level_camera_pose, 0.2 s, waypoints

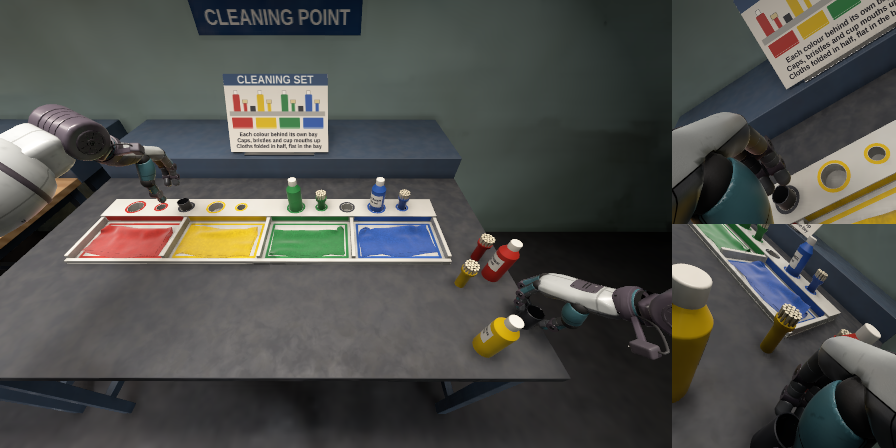R 489 578 255, 0 100 0, -44 0 90, 32, tips 21 32 153, 30 84 154, 6 84 154. L -497 432 566, 0 100 0, 8 0 -100, 56, tips 21 -20 153, 30 -96 154, 5 -96 155. Base. Head 0 46. Camera 636, 0 72 70, 100 0 0
R622645314500600500456500590032t500500500i500500500m500500500 L376608392500600500508500400056t500500500i500500500m500500500 B500500500 E500500

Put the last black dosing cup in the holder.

R622645314500600500456500590017t500510498i500493498m500497499 Lt500501500
